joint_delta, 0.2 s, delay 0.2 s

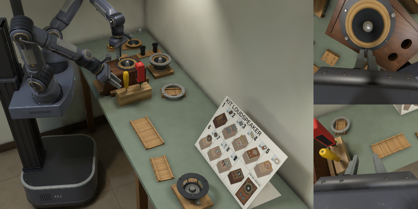R joints 19 1 21 134 95 -15 71, 442 -229 1020, 68 2 -73, 3 -100 0, 36. L joints 22 40 53 102 129 -73 12, 444 127 966, -1 -2 -100, -64 -77 2, 8. Torso joints 516. Base. Camera 502 -1731 2109, 7 77 -63, 100 -9 0

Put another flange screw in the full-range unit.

L499513488509485517509492 B500500500
